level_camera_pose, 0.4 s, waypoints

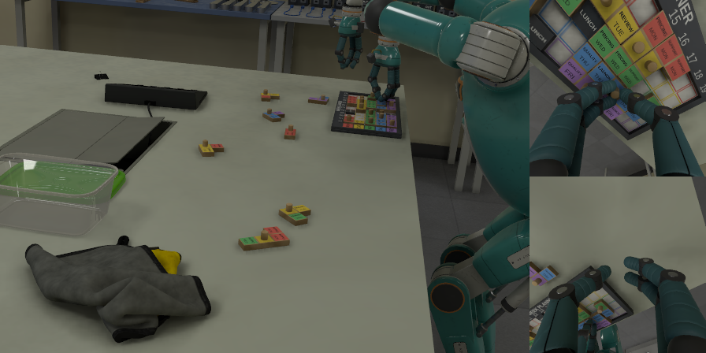R 287 451 2204, 1 100 0, 67 0 75, 16, tips 0 -17 145, 12 16 147, -12 16 147. L 373 498 2014, -1 100 1, -65 -1 76, 2, tips 0 10 146, 12 -10 147, -12 -9 147. Base. Camera 539, 2 36 93, 100 -7 0
R572613801501600500567500575016t500500500i500500500m500500500 L593625753499600501435499576002t500500500i500500500m500500500 B500500500

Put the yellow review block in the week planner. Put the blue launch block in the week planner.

R572613801501600500567500575017i500501500 L593625753499600501435499576000t500498499i500502499m500502500
